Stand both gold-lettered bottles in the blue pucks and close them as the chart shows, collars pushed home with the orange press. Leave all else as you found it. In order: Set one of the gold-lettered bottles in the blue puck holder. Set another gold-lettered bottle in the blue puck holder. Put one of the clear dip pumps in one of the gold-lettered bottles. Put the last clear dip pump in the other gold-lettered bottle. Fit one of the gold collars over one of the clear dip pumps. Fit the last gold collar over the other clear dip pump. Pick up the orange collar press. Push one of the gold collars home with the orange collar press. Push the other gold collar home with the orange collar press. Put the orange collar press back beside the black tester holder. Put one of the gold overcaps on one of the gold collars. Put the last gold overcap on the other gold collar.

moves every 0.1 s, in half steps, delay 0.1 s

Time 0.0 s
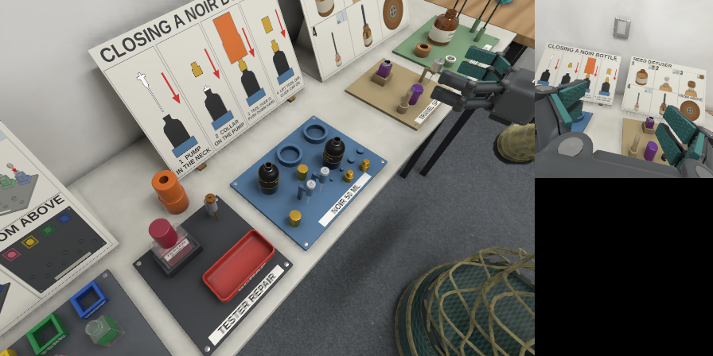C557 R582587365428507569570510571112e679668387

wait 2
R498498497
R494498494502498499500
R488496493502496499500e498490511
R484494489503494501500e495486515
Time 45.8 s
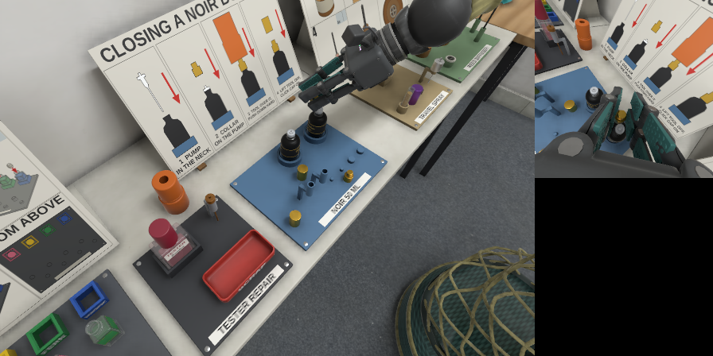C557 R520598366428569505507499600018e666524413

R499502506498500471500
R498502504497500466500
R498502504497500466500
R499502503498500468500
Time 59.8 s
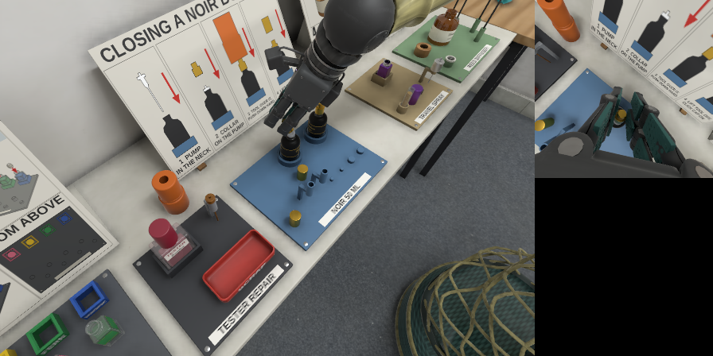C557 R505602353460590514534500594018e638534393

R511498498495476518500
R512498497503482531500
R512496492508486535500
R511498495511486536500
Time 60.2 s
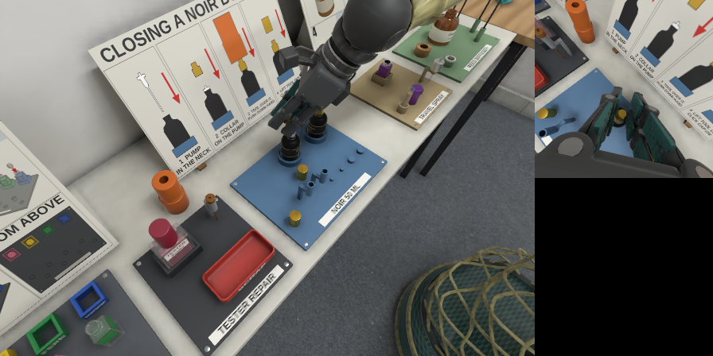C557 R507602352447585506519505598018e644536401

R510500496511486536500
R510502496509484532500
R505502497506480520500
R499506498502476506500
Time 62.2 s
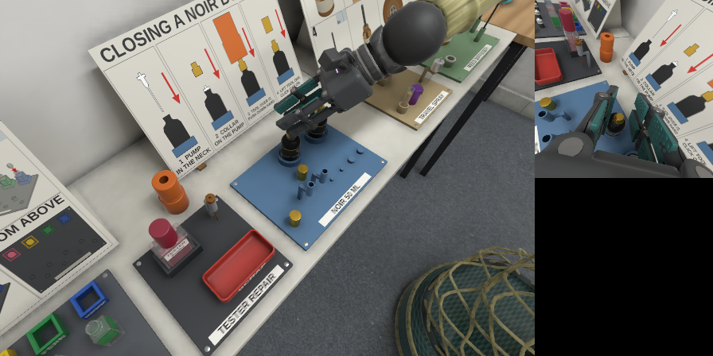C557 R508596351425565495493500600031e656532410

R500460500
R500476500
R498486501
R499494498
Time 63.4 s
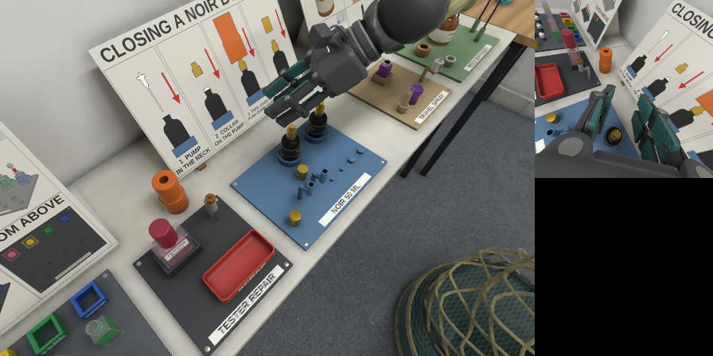C557 R502589348425566496494500600040e650531404

R407516455501506497507
R422512464
R459506481
hold
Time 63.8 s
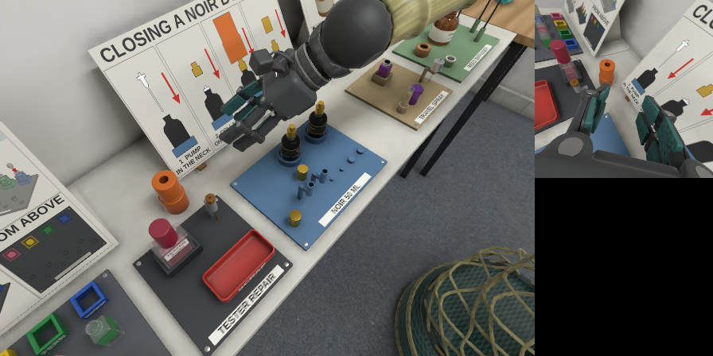C557 R483593340427568498497500600054e634536390

hold
hold
hold
R500500500500502500500
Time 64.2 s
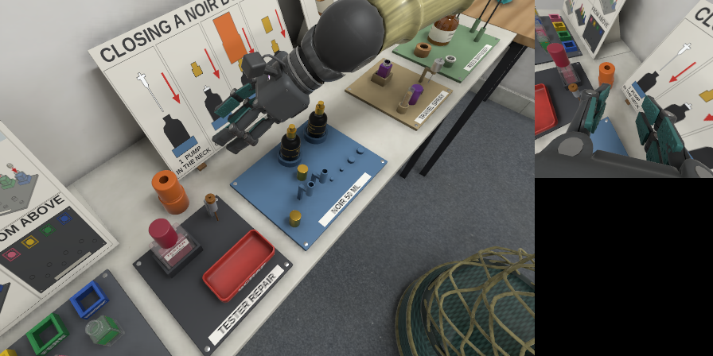C557 R482593339426568498497500600054e633537389

R502498503 B500500501
B501500503
R502500503 B501500505
R504502507 B501500506
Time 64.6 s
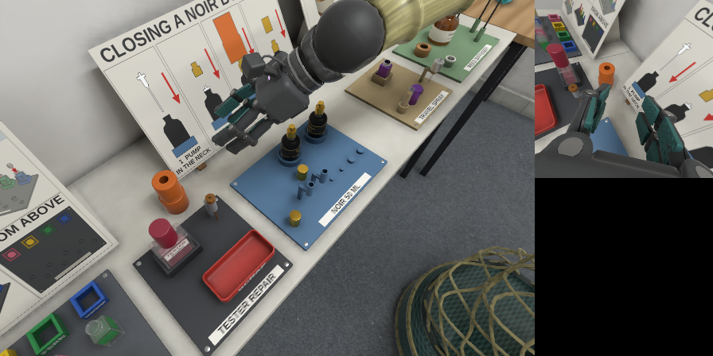C557 R482593339426568499498499600054e633536389

R508500509500502500500 B502500508
R509498513500504500500 B503500510
R509500518 B503500512
R511500521500504500500 B503500514
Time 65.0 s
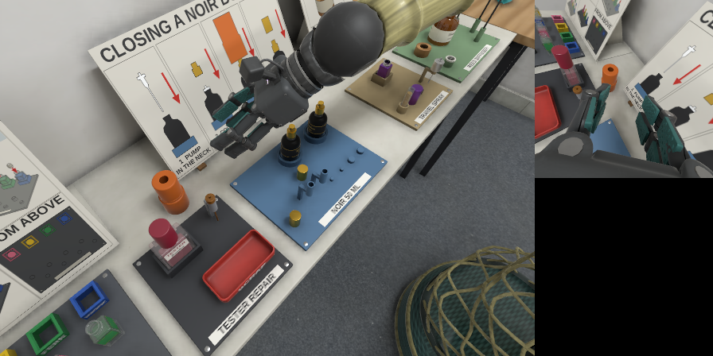C557 R481593336426568498497500600054e630535390

R513500525500504500500 B503500516
R514500529500504500500 B504500517
R517500537500506500500 B504500518
R519500540500508500500 B504500519
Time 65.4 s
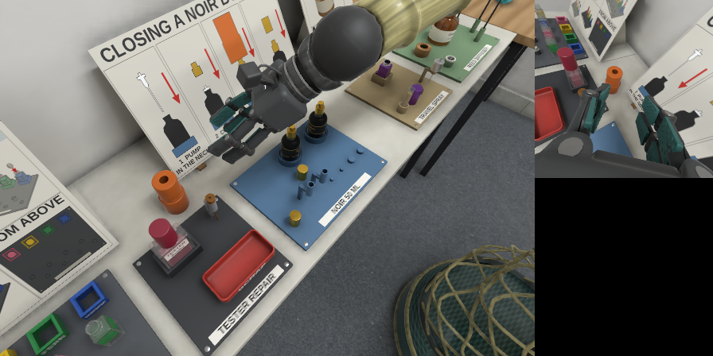C557 R480593334426567496495500600054e628535391

R521500541500508500500 B505500520
R521500544499508498500 B505500521
R521500548501506497500 B505500522
R522498550502508499500 B506500523
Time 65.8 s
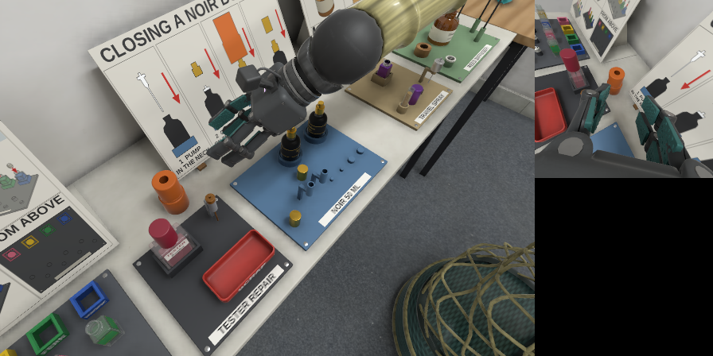C557 R480593332427568496494500600054e623532396

R522498550500508500500 B506500524
R523500554500508500500 B505500524
R526500555500510500500 B505500524
R527498557500510500500 B506500524
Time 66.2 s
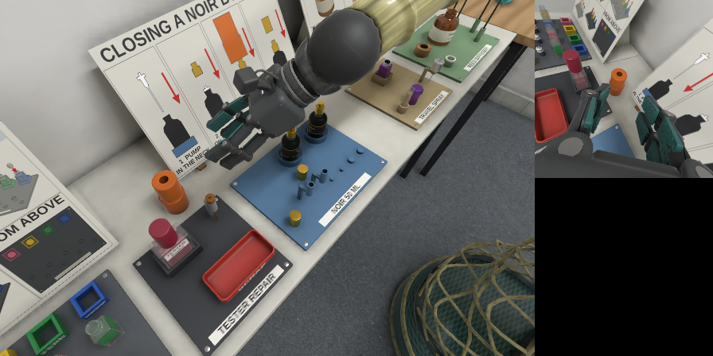C557 R480593331427568495493500600054e619530400

R524500556500508500500 B506500524
R522502560500510500500 B505500524
R525500558502510499500 B505500524
R527500557501510497500 B506500523
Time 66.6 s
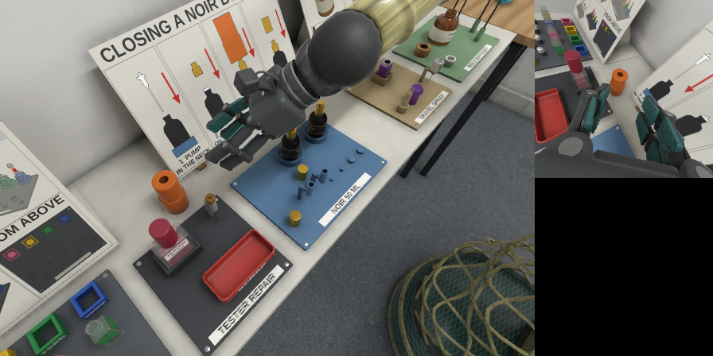C557 R480593330426567495493500600054e615528404

R525500558499510498500 B506500522
R522500557500508500500 B505500521
R522498553500508500500 B504500521
R521498551500508500500 B504500520
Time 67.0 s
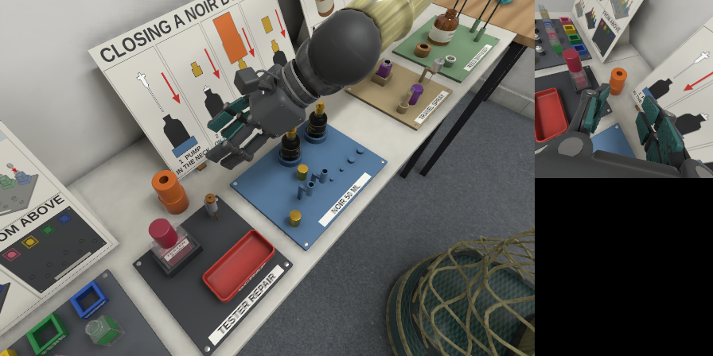C557 R480593331427568495494500600054e613527408

R520500549500508500500 B504500518
R518500550502508499500 B504500516
R519500545502508499500 B504500515
R517500541500508500500 B503500514
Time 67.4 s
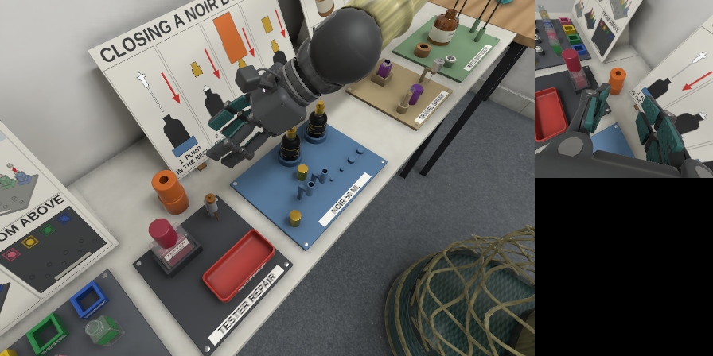C557 R480593332426568496494500600054e610525411

R514500536500506500500 B503500512
R512500533500504500500 B503500510
R511500531500504500500 B502500508
R510500527499504498500 B501500507
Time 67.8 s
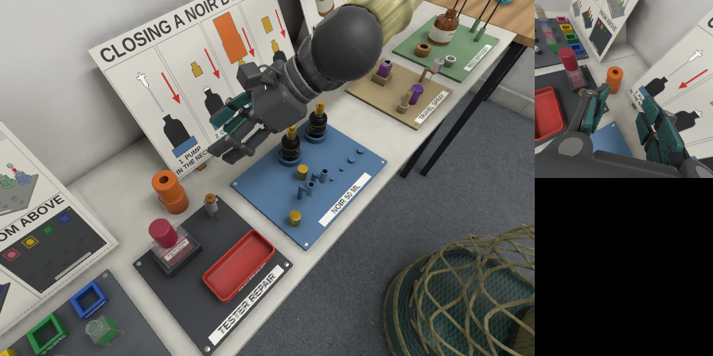C557 R480593334426567496495500600054e609524415

R508498521500504500500 B501500505
R506500517
R504502514502502499500
R503500512
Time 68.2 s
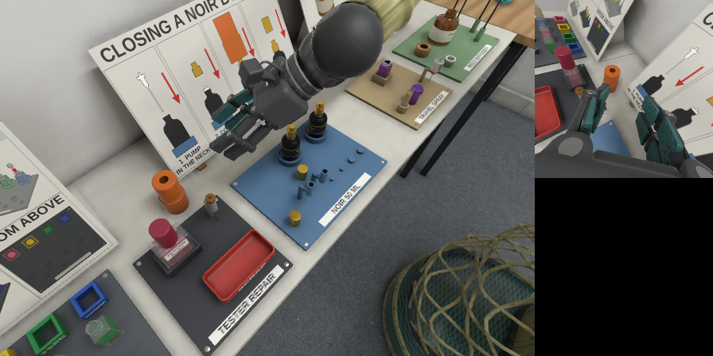C557 R481593337426568497496500600054e609524417

R503498508500502500500
R502500506
hold
hold
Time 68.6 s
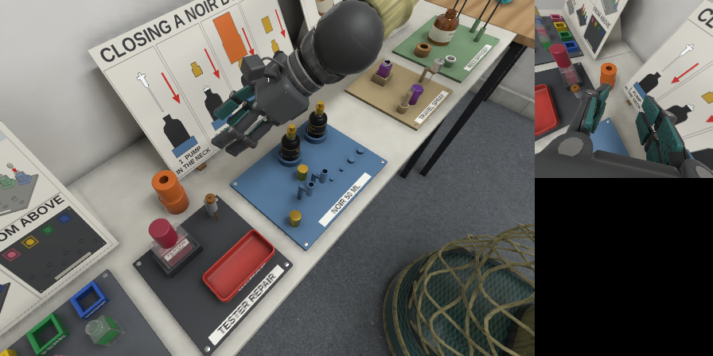C557 R482593338426568498497500600054e610524418

hold
R487502494500500500518
R473504487
R453508478501498497500
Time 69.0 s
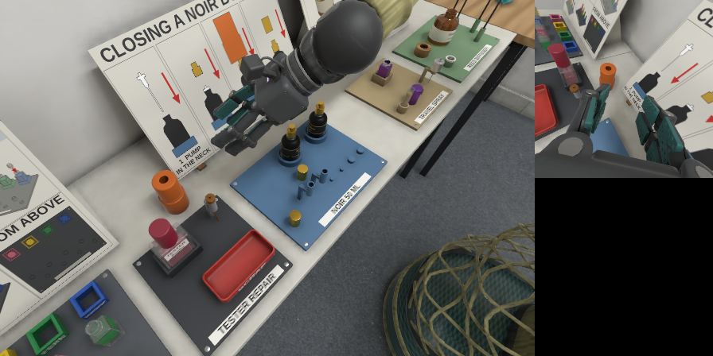C557 R480593338426568498497500600062e608525416

R437510472
R424514466501498497500
R419514462
R420512464499498498500
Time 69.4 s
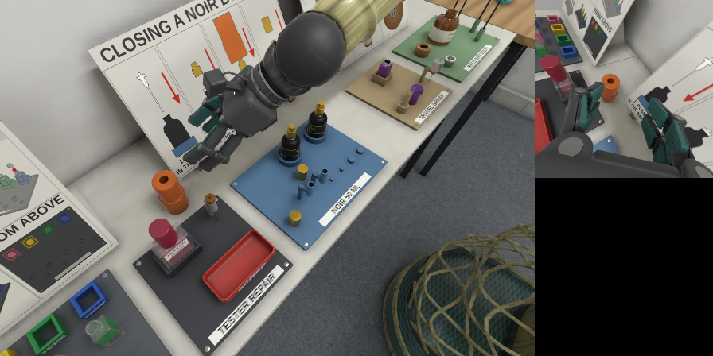C557 R468595332428569497496499600072e600528408

R430512469499498498500
R445508478500498500500
R463504483
R477500491
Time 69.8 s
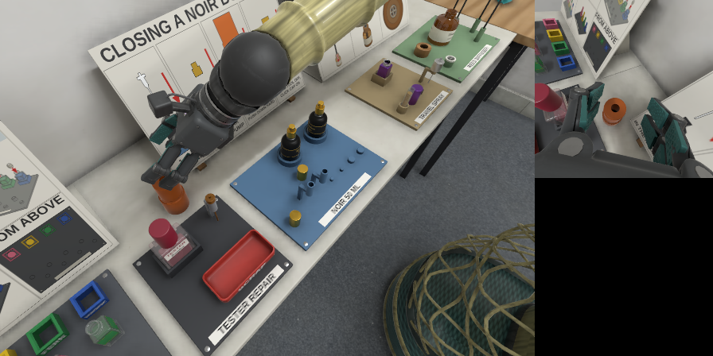C557 R451598325430571496494500600072e589536394

R488500493
hold
R499500498500500500500
hold
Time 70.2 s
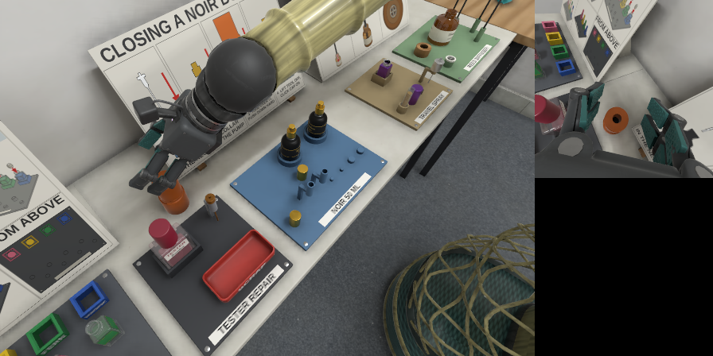C557 R449598324429571496494500600072e588537393

R500500500
hold
hold
R500514500
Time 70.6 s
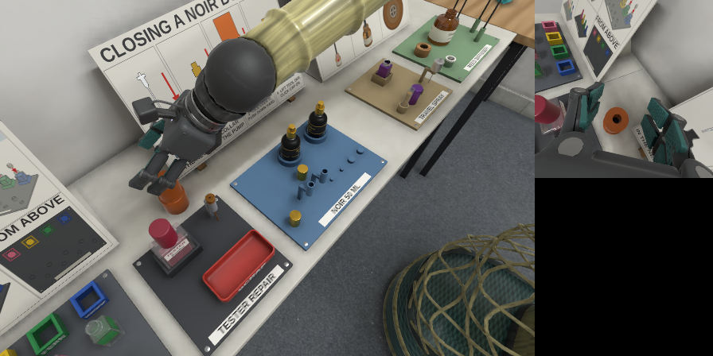C557 R449598324429571496494500600072e588537393

R499528498500500500492
R501546497
R501554497500500500490
R501548497
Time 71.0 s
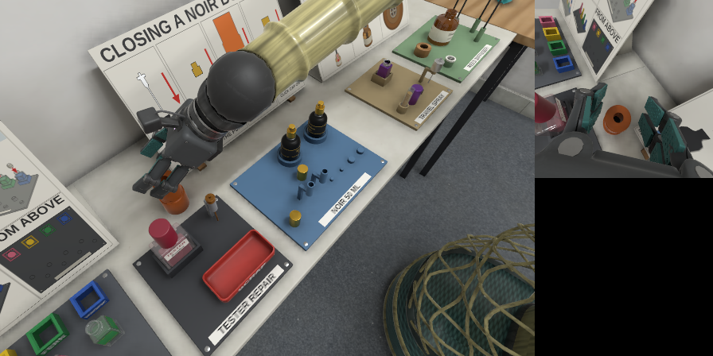C557 R449606324429571496494500600061e587541392

R501538497
R502526499
R500514500
hold
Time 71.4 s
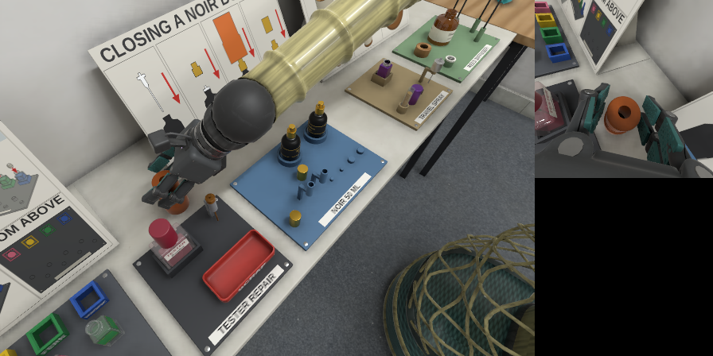C557 R449613324429571496494500600056e586544392

R502500499500500500497
R502498499500500500460
R500498500500500500460
R500498500500500500460
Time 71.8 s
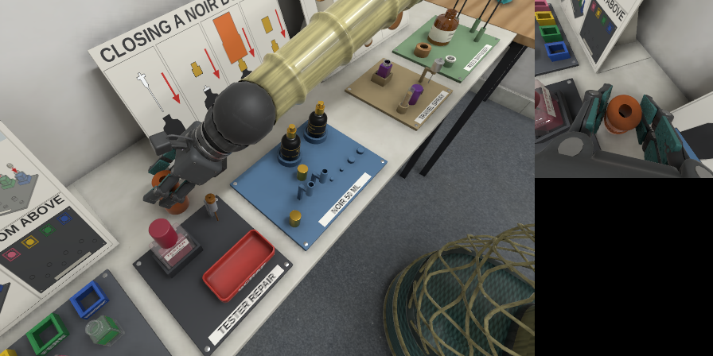C557 R449613324429571496494500600043e586544392

R500500500500500500490
R500498500500500500490
R500498500500500500490
hold
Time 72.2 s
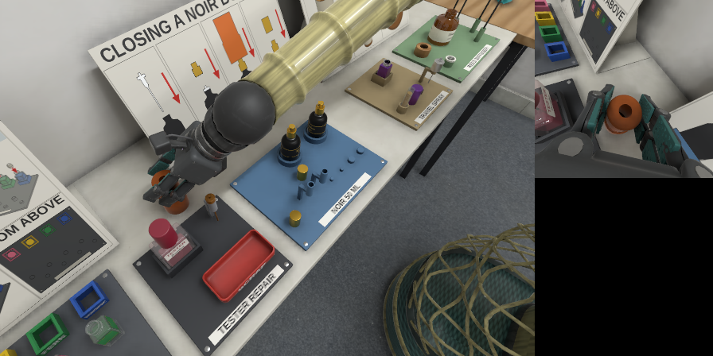C557 R449613324429571496494500600043e586544392

hold
hold
hold
R502482499
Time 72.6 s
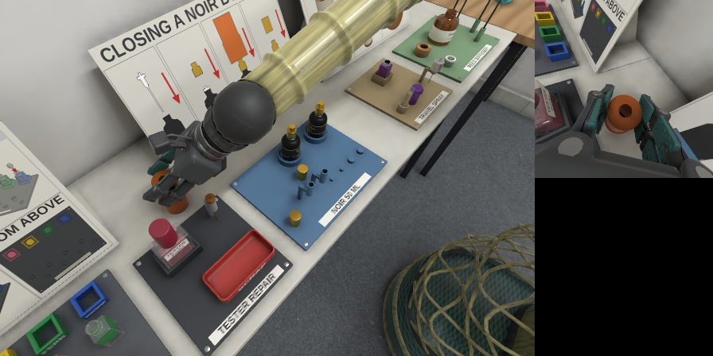C557 R449613324429571496494500600043e586544392

R502462499
R507436503
R513420506
R521406510
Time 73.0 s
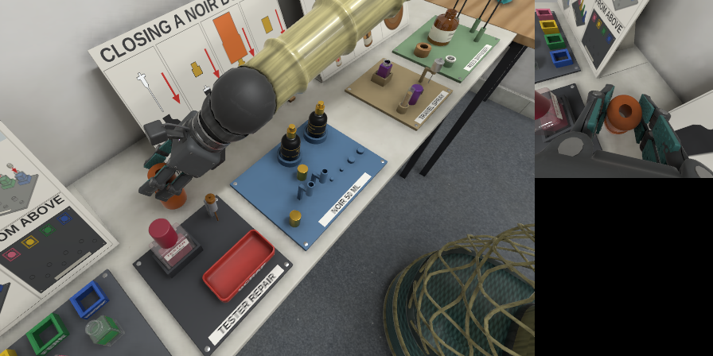C557 R450604324429571496494500600043e588537393

R531402516
R548418524500502500500
R568442532500504500500
R584468542500504500500
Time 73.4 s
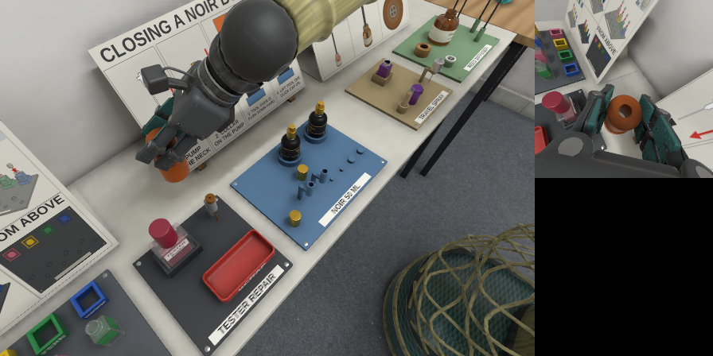C557 R457586327429570497495500600043e594528398

R593488545501506497500
R597500547501506497500
R597502547501506497500
R598500549499508498500
